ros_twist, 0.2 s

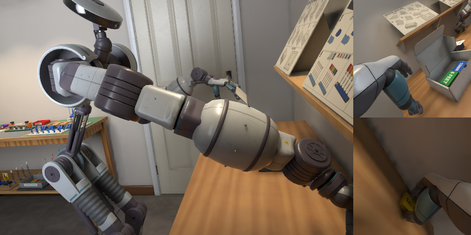R 958 -611 24, 10 -50 -86, 99 6 8, 39, tips 21 24 153, 30 85 154, 5 81 154. L 612 447 178, 38 -18 -91, -82 39 -42, 99, tips 21 2 153, 30 -117 155, 6 -118 155. Base. Camera 706 -1168 495, -24 94 -23, 97 22 -13

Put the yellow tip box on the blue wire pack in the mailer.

right_twist: {linear: {x: -0.021, y: 0.004, z: 0.052}, angular: {x: 0.00, y: 0.00, z: 0.00}}
right_gripper: {position: 0.023}
right_thumb: {thumb_x: 0.000, thumb_y: 0.000, thumb_z: 0.000}
right_index: {index_x: 0.000, index_y: 0.000, index_z: 0.000}
right_middle: {middle_x: 0.000, middle_y: 0.000, middle_z: 0.000}
left_twist: {linear: {x: 0.000, y: 0.000, z: 0.000}, angular: {x: 0.00, y: 0.00, z: 0.00}}
left_gripper: {position: 0.099}
left_thumb: {thumb_x: 0.000, thumb_y: 0.000, thumb_z: 0.000}
left_index: {index_x: 0.000, index_y: 0.000, index_z: 0.000}
left_middle: {middle_x: 0.000, middle_y: 0.000, middle_z: 0.000}
cmd_vel: {linear: {x: 0.000, y: 0.000}, angular: {z: 0.00}}
